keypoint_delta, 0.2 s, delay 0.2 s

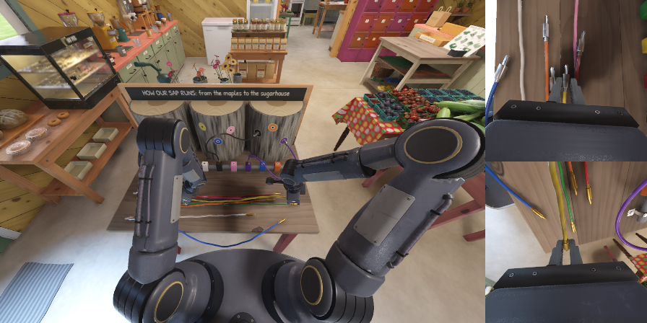R 221 646 330, 25 97 7, 15 -11 98, 12. L -300 743 386, -50 86 5, 10 0 99, 16. Base. Head 0 50. Camera 772, 0 77 64, 100 0 0

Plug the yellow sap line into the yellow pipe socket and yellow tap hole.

R500499499501499513497502489 L497476496502500507501500493 B500500500
